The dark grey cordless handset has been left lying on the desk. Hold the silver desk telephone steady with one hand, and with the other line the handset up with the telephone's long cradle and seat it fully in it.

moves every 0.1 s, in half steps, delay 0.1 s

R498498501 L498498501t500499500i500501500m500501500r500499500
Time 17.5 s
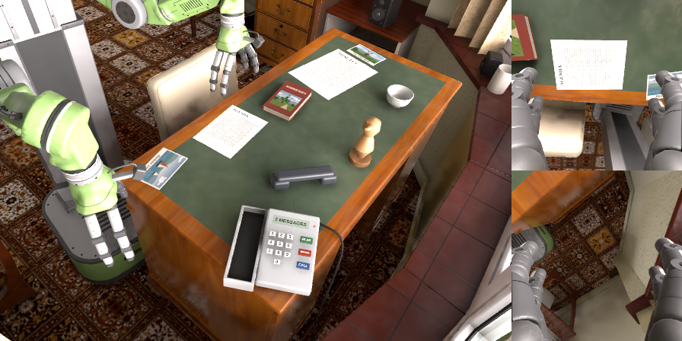C548 R445655352512599500530497405126t518426647i518574647m482574647r482426647e385618402 L496655475507599491443496418126t518574647i518426647m482426647r482574647e426623507

R508494499499498496500t500506500i500494500m500494500r500506500 L508494493501496497500t500494500i500506500m500506500r500494500
R522486496495496493500t500512500i500489500m500489500r500511500 L524488478502488495500t500488500i500512500m500512500r500488500
R540476491492492490500i500489500m500489500r500511500 L545482461505480492500t500488500i500512500m500512500r500488500
R554468486491488486500t500509499i500489499m500489499r500511499 L562476449508474486500t500491500i500511500m500511500r500489500
R563464485489488483500t500506500i500489500m500489500r500511500 L570470441509472484500t500494500i500511500m500511500r500489500
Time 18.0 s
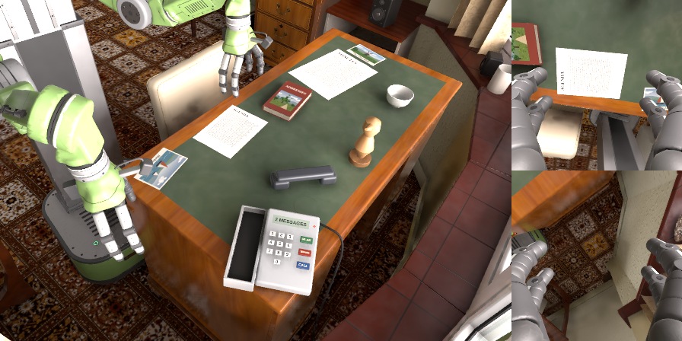C548 R455650349520598496536489407104t518440647i518559647m482559647r482441647e389616401 L508651466515599497456504410103t518560647i518441647m482441647r482559647e434621502

R565464484487488482500t500506500i500489500m500489500r500511500 L570468437506470483500t500495500i500511500m500511500r500489500
R563462485487488482500t500506500i500488500m500488500r500512500 L570468437506470481500t500495500i500511500m500511500r500489500
R563462485487488482500t500507500i500489500m500489500r500511500 L571468439505470479500t500494500i500511500m500511500r500489500e554470445
R563462485485488482500t500507500i500489500m500489500r500511500 L571468439503470480500t500493500i500504500m500504500r500496500e550462445
R563462485485488482500t500508500i500488500m500488500r500512500e514486497 L571468439502470478500t500492500i500504500m500504500r500496500e551466442
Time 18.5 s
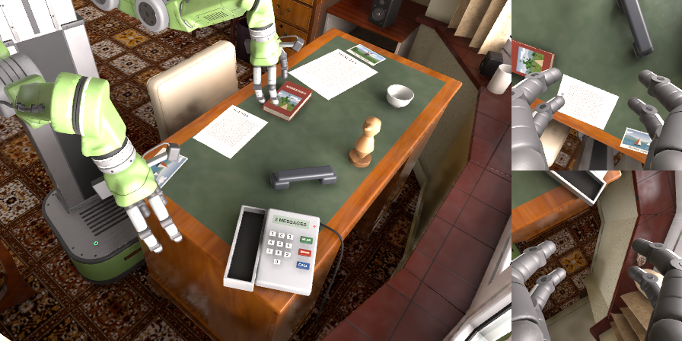C548 R473640344536593487543472414077t518450647i518543647m482543647r482457647e395611399 L528643450529595509484514402080t518551647i518454647m482454647r482546647e449613488

R563462485485488482500t500508500i500488500m500488500r500512500e521470494 L571468439502470478500t500491500i500503500m500503500r500497500e551470438
R563464485485488484500t500509500i500495500m500495500r500505500e523468493 L571470439502472476500t500498500i500509499m500509499r500491499e529482463
R565462484485488484500t500509500i500495500m500495500r500505500 L570468437499472475500t500487499i500526496m500526496r500474496
R563466485484488485500t500510500r500502500 L571470439500472477500t500499500i500499500m500499500r500501500
R554464486486490486500t500504500i500491499m500491499r500509499 L564468443498478479500t500499500i500493501m500493501r500507501
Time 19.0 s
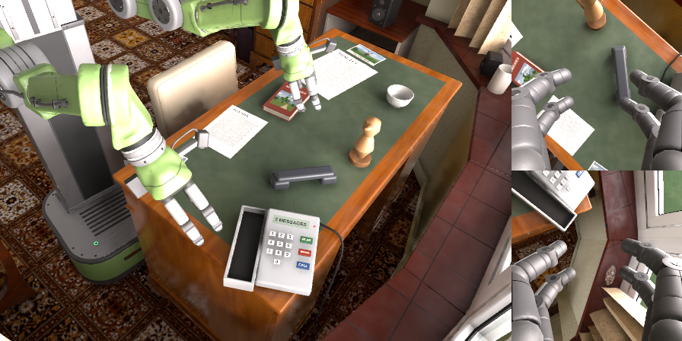C548 R490631340548585481546456423056t518462647i518534647m482534647r482466647e402603398 L546636435542589519511516402052t518539647i518471645m482471645r482529645e462602472

R541474491489494489500t500514497i500477494m500477494r500523494 L550478457499486485500
R526482494t500503500i500501500m500501500r500499500 L529484474498492490500i500494500m500494500r500506500e524462474
Rr500494501e506482498 L510492492e508476488
L498498501
hold
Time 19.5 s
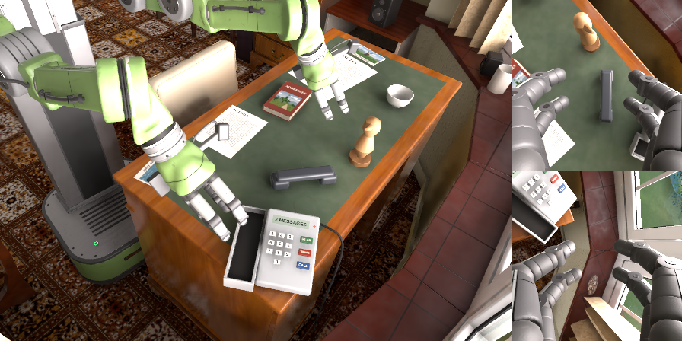C548 R497628339553582478546451426048t518468647i518532647m482532647r482469647e404598397 L553633429547586521519514403069t518543647i518457647m482457647r482543647e466594466

Ri500502500m500502500
Rr500499500
hold
R494498500 L496498501
hold
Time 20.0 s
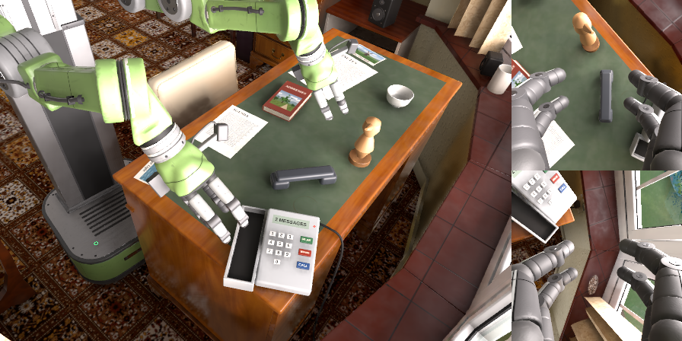C548 R496628338553582478546451426050t518467647i518533647m482533647r482467647e404598397 L553633429547586521519514403069t518543647i518457647m482457647r482543647e466595466

L494496502
hold
hold
hold
R496504501e503506497 L498504501e503500497
R496514501e503516497 L496514501e503510497
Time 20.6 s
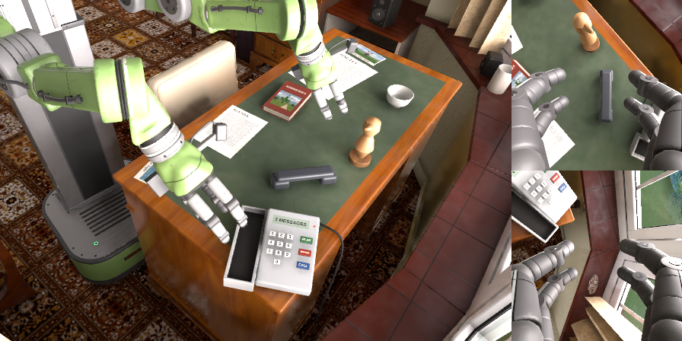C548 R496628338553582478546451426050t518467647i518533647m482533647r482467647e404599397 L553633429547586521519514403069t518543647i518457647m482457647r482543647e466595466

R496526501e501524497 L497526503e503524497
R498532501e501530497 L496534501e503534497
R496544501e502540499 L496544501e503542497
R496552501e500546500 L496552501e503548497
R496554501e500546500 L498554501e503548497
